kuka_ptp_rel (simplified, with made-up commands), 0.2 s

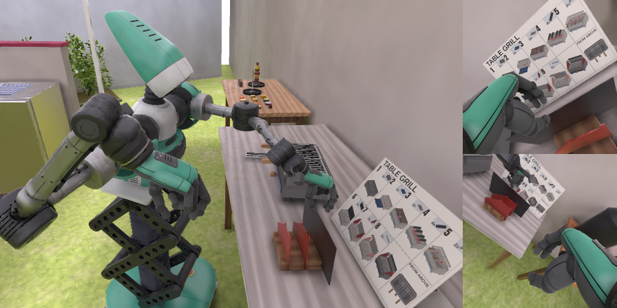R joints 141 102 -87 107 -73 100 167, 345 -458 365, 0 0 -100, 91 42 0, 32, tips 15 23 124, 24 71 126, 6 71 125, -10 41 66, -21 40 60. L joints 99 -8 -87 58 43 -88 85, 628 -109 182, 15 5 -99, -93 -32 -15, 20, tips 15 -29 124, 24 -64 125, 6 -64 125, -10 -41 66, -21 -39 60. Torso joints 226. Base. Camera 543 -854 709, -22 86 -45, 97 26 2

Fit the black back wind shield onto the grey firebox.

L: PTP_REL {A1 -1.63, A2 -0.11, A3 -0.73, A4 -0.16, A5 -1.14, A6 0.95, A7 0.87}
